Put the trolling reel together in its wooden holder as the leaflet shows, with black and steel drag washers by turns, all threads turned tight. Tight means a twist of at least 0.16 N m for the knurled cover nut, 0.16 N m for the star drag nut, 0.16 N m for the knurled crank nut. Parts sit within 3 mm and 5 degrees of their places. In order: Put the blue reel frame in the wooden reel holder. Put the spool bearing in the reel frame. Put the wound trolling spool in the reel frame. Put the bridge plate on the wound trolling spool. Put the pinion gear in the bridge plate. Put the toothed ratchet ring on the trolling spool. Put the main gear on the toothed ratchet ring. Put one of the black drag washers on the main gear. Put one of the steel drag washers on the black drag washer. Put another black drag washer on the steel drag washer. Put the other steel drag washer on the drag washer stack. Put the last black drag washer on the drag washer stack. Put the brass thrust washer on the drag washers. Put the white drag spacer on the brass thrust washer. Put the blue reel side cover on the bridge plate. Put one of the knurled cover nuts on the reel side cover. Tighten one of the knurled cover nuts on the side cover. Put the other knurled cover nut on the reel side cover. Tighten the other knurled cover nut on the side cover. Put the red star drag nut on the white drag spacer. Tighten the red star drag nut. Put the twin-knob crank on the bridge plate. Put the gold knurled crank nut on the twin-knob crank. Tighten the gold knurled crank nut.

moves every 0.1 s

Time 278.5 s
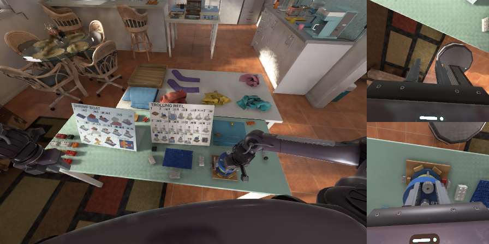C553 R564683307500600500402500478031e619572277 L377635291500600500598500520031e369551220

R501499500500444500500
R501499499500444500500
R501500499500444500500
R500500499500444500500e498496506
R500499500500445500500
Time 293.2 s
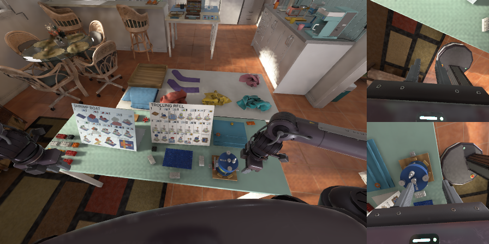C553 R571651302500600500481500402061e627555263 L377635291500600500598500520031e369551220

R503494497500483500500
hold
hold
R501500499500500500500
hold
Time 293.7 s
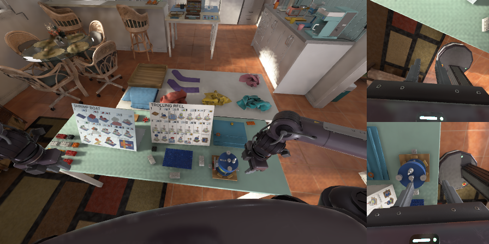C553 R572650302500600500497500400061e628555262 L377635291500600500598500520031e369551220

hold
hold
B503502503
B510506509
B517510515
B523514520
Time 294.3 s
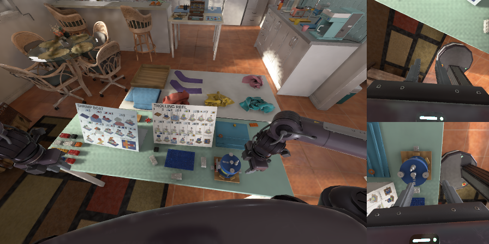C553 R571650303500600500497500400061e626555264 L377635292499600501598501520031e368551222

B529517526
B535521531
B540524535
R499500500 B544529540
B547531543
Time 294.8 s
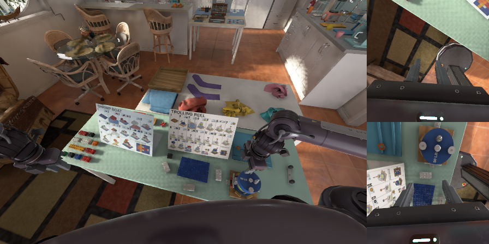C552 R567650305499600501497501400061e619557269 L373633294498600501598501519031e361552227

B550531544
B552532546
B552532546
B550531546
B549530544
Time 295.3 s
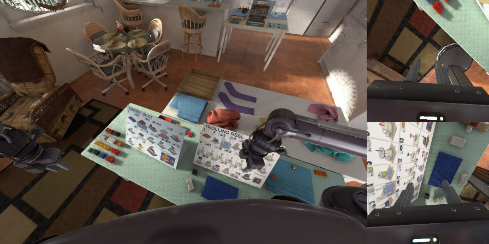C553 R568650303500600500497500400061e622557264 L373636292500600500598500520031e365552221

B549530541
B546528541
R486496495 B542526539
B539528541
B534523532
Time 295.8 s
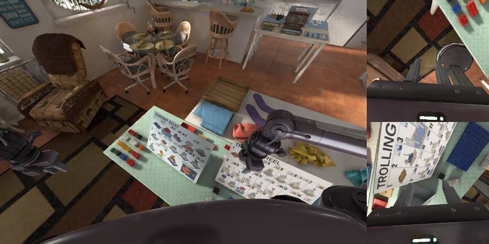C552 R568649304501600501497501400061e624558271 L373637293500600501598499520031e367552226

B528516523
B522510517
B515506512
B507503506
hold
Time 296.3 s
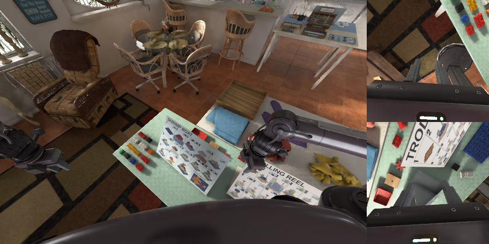C553 R568651303500600500497500400061e622557266 L374635292499600500598501519031e364552222

hold
hold
hold
hold
hold
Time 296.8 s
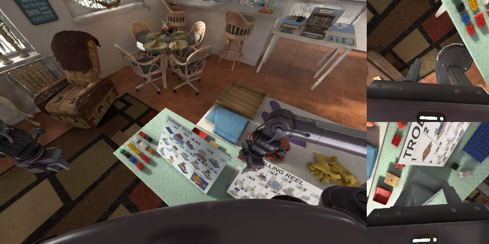C553 R568650305500600500497500400061e622558269 L373636294499600500598500519031e365552225

hold
hold
R497506509500493500500
R495514522500484500500
R490519535500473500500
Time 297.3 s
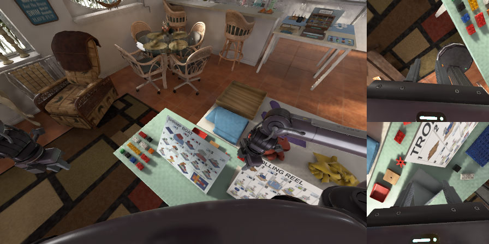C553 R567653309500600501508501400061e621561273 L373636294499600501598500520031e365552226

R486521544500464499500 L498503504
R490525544500460499500
R497530539500459500500
R504535532500458500500
R507539527501457500500
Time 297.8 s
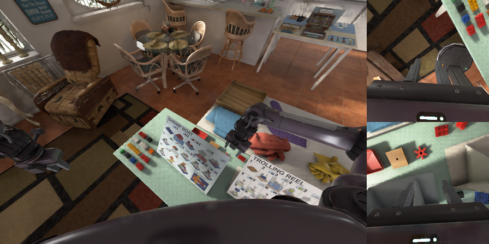C553 R565667329500600499573500432061e612571285 L373636293500600500598500520031e365552224

R508542524501457500500e492507508
R508543521501457499500
R507544518501457499500
R505545513500458500500
R504543509500459500500
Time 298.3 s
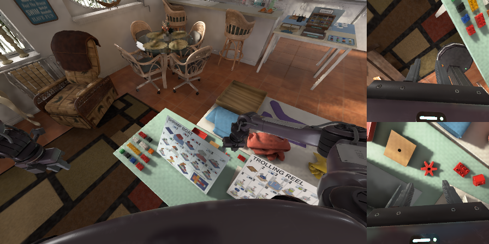C553 R568691340500600500600500507061e602579293 L373636294499600500598500519031e365552225

R502539506501463500500
R501528503501478500500
R500516501 L499502501
R499507501500499500500
hold
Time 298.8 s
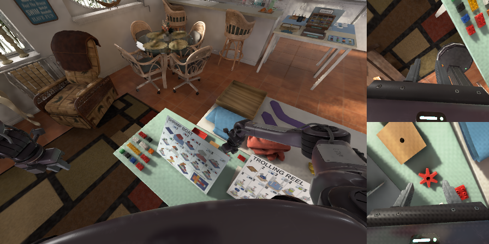C553 R569703341500600500591500541061e596584296 L373636293499600501598500520031e365552225

R499501501
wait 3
R499502502
R498502503
hold
hold
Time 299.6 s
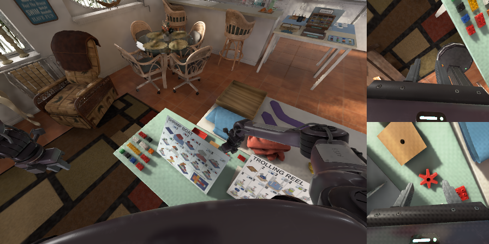C553 R569703341500600500591500541061e596584297 L373636294499600500598500520031e365552225

hold
R499508501
R500514501
R500517501
R499516501
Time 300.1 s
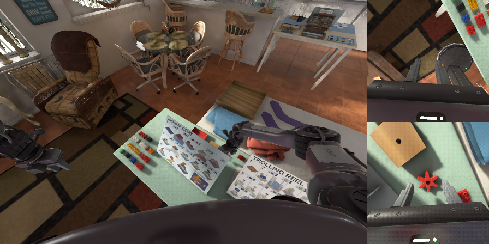C553 R569709342500600500591500540061e593587297 L373636294499600501598500520031e365552225

R499514501
R499511501
R499510501
R499510500
hold
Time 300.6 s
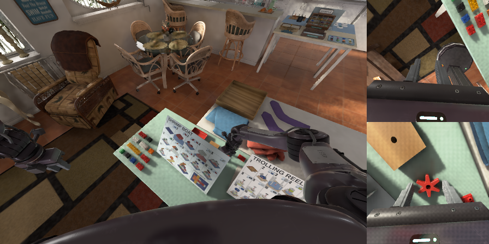C553 R569713341500600500591500541061e590590297 L373636293499600501598500520031e365552225

hold
R499501502
R499502502500499500481
hold
R499501501
hold
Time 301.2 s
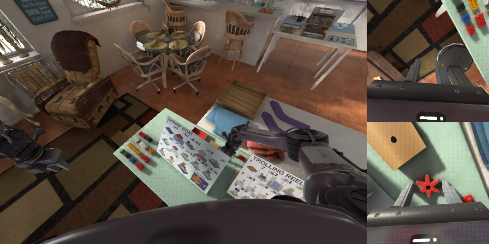C553 R569714341500600500591500541061e590590297 L373636293499600501598500520031e365552225

hold
hold
hold
hold
R499502501500500500493
hold
R499502501500500500504
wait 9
R499495501
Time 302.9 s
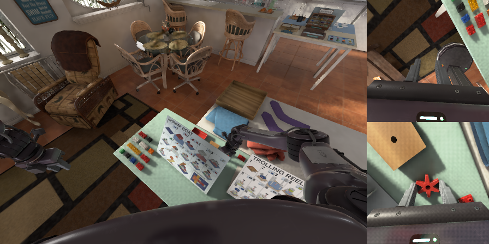C553 R569714341500600501591500541047e590590297 L373636294499600501598500520031e365552225

R499487501
R499479502
R499474500499497499500
R499467500499482499500
R498462499500466500500
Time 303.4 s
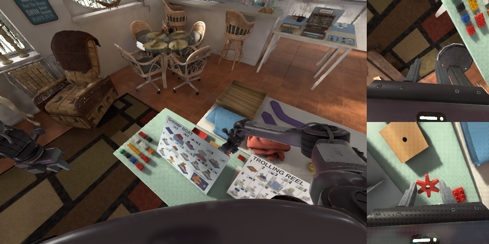C553 R569701341500600500586499552047e597582297 L373636293499600500598500520031e365552225

R496455498500459500500
R493448496499459500500
R489444494499461500500
R484444493499463499500e518469490
R479445493499465499500e514471492
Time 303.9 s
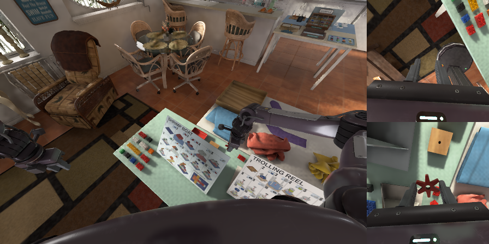C553 R565672338500600501527499596047e607566294 L373636294499600501598500520031e365552225

R475446493499468499500
R470449492499474500500
R464452491499480500500
R459458489499483499500e494476510
R456465486499484499500e488467514 Le500501495
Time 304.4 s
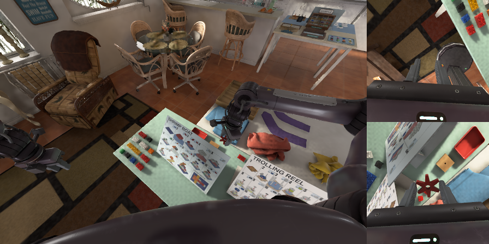C553 R548643333500600501480499598047e605554298 L373635294499600500598501519031e365552225

R458478480499485500500e488469511
R464492473499485500500e491478507
R475508466499484500500e496494502
R484519462499482500500e503505498
R492525462499472500500e508508495
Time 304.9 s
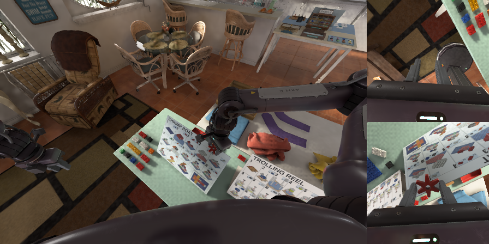C553 R533641316501600500451500587047e597547306 L374636294500600500598500519031e365552225

R497525465500463500500
R497521472500465500500
R495516479499472500500
R496509489499484500500
hold
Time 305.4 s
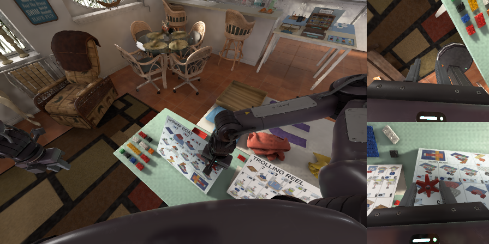C553 R532651302500600500413500549047e595551307 L373636294499600501598500520031e365552225

hold
hold
B499499499
B495496498
B490491497
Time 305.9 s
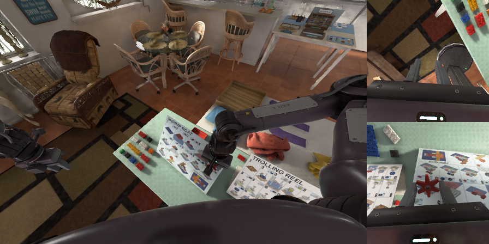C553 R532651302500600500413500549047e596551306 L374636293500600500598500519031e366552224

B484487495
B478482493
B473478492
B469474490
B465470488
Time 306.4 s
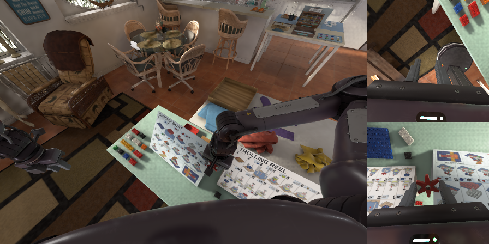C553 R532651301500600500413500549047e596551306 L374636293499600501598500519031e365552224

B461467487
B457464487
B454462486
B451460484
B448458485
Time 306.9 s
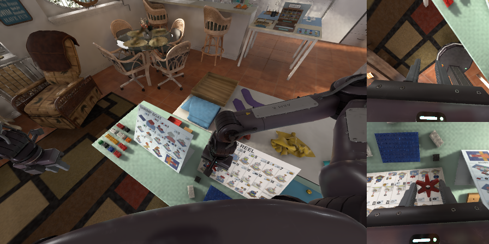C553 R532650301500600500413500549047e595550306 L373635292500600500598500520031e365551223

B446456484
B445455482
B445455481
B445455482
B446456483
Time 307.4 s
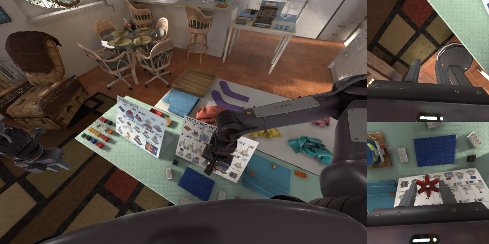C553 R533650301500600500413500549047e597550304 L375636293500600500598500519031e366551222

B447456483
B448457483
B449458483
B451460484
B455463486
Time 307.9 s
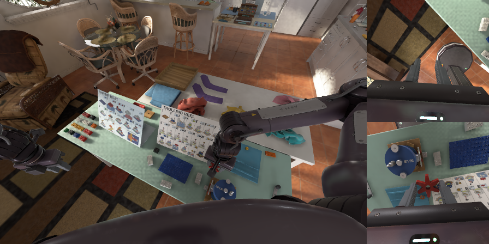C553 R535650300500600500413500549047e601550302 L377635291499600501598500519031e368551221

B460466487
B464470488
B468473490
B472477492
B477481493
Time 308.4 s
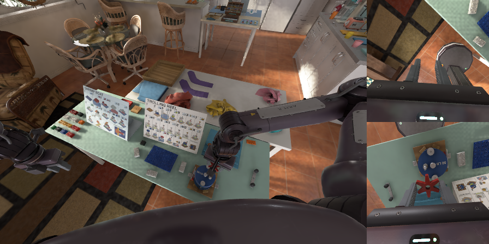C553 R535650300500600500413500549047e603550300 L377636291500600500598500519031e371551219

B482485494
B487489496
B493494498
hold
hold
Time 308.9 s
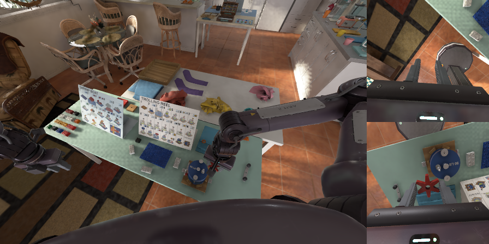C553 R535650300500600500413500549047e601550303 L377635292500600500598500520031e368551221

hold
hold
hold
hold
hold
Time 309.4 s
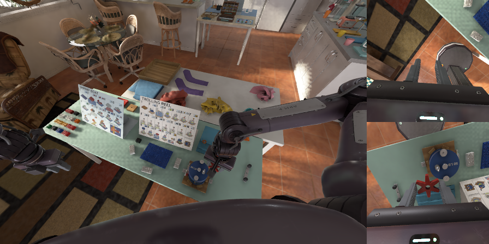C553 R536650299500600500413500549047e602550302 L377635291500600500598500520031e369551220

hold
hold
hold
R501501500500510500500
R500503502500520500500
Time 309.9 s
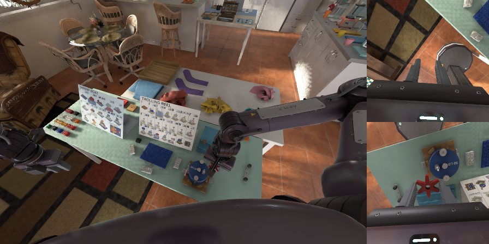C553 R535650299500600500416500554047e602550302 L377636291500600500598500520031e370551220

R497508507500525500500
R494513513501526501500
R492518517501516501500
R492521517500501500500
R495517511500484500500
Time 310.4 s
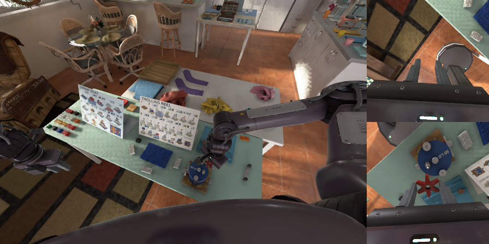C553 R532658307500600500437500577047e597555305 L377636291500600500598500520031e369551220

R498511503501473500500
R501507499501480501500
R502507499
R502505499500499500500
hold
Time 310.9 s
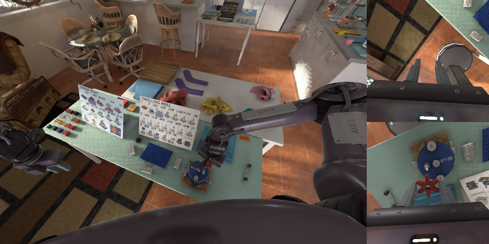C553 R531663308500600500418500558047e595557306 L377635291500600500598500520031e369551220

hold
hold
hold
hold
R502498498
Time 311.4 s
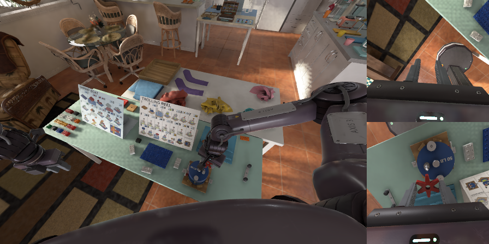C553 R531663308500600500418500558047e595557306 L377636291500600500598500520031e369551220

R503498498
R503498498
hold
hold
R495506492e490501506
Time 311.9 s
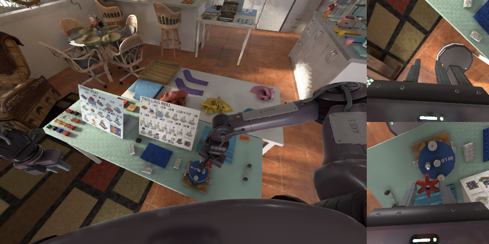C553 R531663307500600500419500558047e596556306 L377636291500600500598500520031e369551220

R490512486e484508508
R491516487e485513506
R494516492
R498513496
R501508498
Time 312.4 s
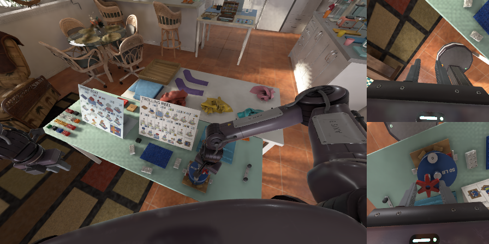C553 R528671303500600500419500558047e590561309 L377636291500600500598500520031e370551220

R502506499
R501505499
R501505499
R501505499
R501503499
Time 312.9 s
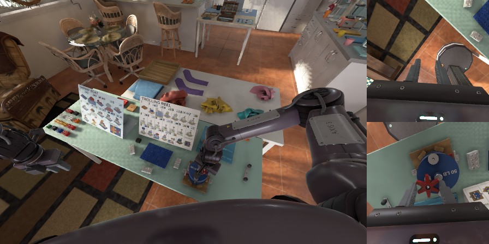C553 R527674303500600500419500558047e590563309 L377635291500600500598500520031e370551220

hold
hold
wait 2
R501502499
R501504499
R501503499
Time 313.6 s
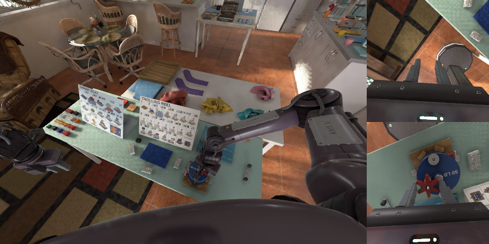C553 R528675303500600500419500558047e589564309 L377635291500600500598500520031e370551220

hold
hold
R501501499
R501503499
R501504499
R501504499
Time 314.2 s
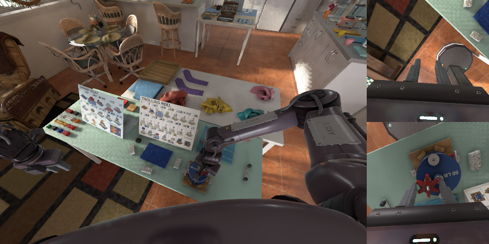C553 R527676303500600500419500558047e589564309 L377635291500600500598500520031e370551220

hold
hold
R501501498500524500504
R500501498499548500500
R500501498500556501500
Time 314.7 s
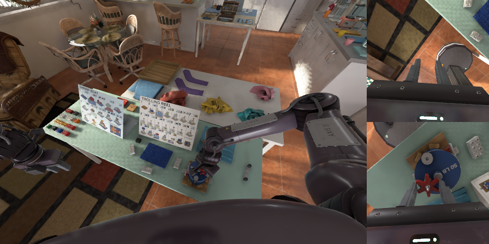C553 R528677303501600500443500582046e590567307 L377636291500600500598500520031e370551220

R500501499500557501500
R500501499500557501500
R500501499500557501500e505509494
R500501499500558501500
R500501499500558501500
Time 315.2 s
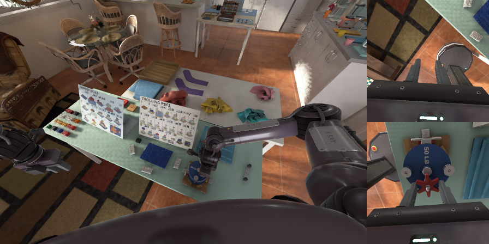C553 R527677303500600500545500589046e593573304 L377636291500600500598500520031e369551220

R500501499500557501500
R500501499501557501500
R501501499501557501500
R501501499500557501500e502508494
R501501499500558500500
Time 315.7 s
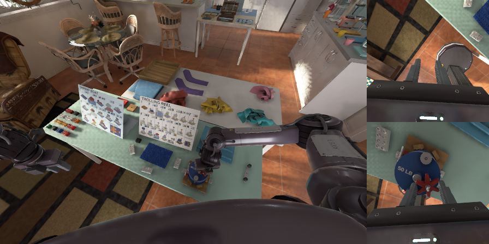C553 R528677303500600500600500503046e596578300 L377636291500600500598500520031e369551220

R501501499500558500500
R501501499500557501500
R501501499500557501500
R501501499500558501500
R501501499500558501500e501506495
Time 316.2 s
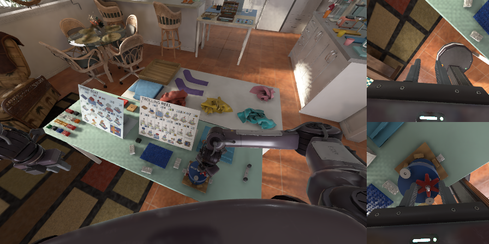C553 R528677303500600500550500413046e598584295 L377636291500600500598500520031e370551220

R501501499500557500500
R501501498500557500500
R501501498501557501500
R501501498500557500500
R501501498500558500500
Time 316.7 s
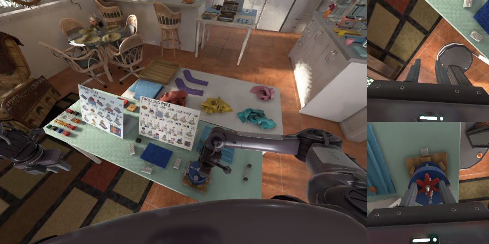C553 R528677303500600500448500414046e598588292 L377636291500600500598500519031e369551220

R501501498500558500500e500507495
R501501498500557500500
R501501498500553500515
R501501498500534500500
hold
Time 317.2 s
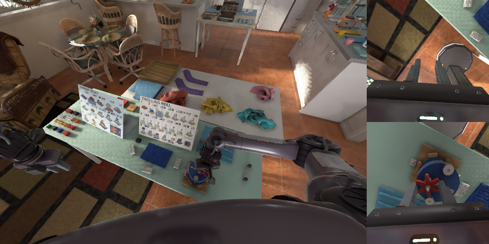C553 R528677303500600500400500490046e598591289 L377636291500600500598500520031e369551220

hold
hold
hold
R501499499500496500500
R501499499500476500500
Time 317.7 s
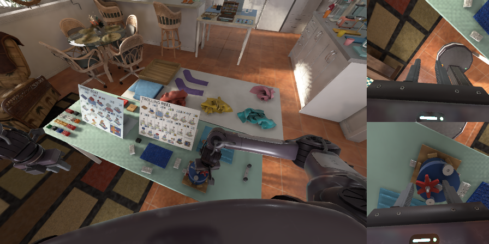C553 R528678303500600500400500491061e598592289 L377636291500600500598500520031e369551220

R501499500500455500500
R501499500500445500500e500490509
R501499499500442500500
R501499500500442500500
R501500499500443500500
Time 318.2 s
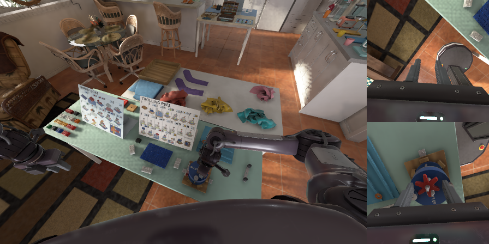C553 R528677303500600500454500411061e598588292 L377636291500600500598500520031e369551220

R501499499500443500500
R501499499500442500500
R501499500500442501500e498490508
R501500499500443501500
R501500499500443500500
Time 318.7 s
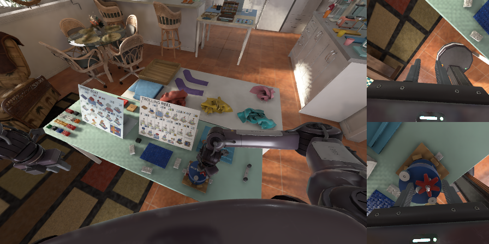C553 R528677303500600500557500418061e598583296 L377636291500600500598500520031e369551220

R501499499500443500500
R501499499501443500500e496489509
R501500499501442500500
R501500500500442500500
R502499500500443500500
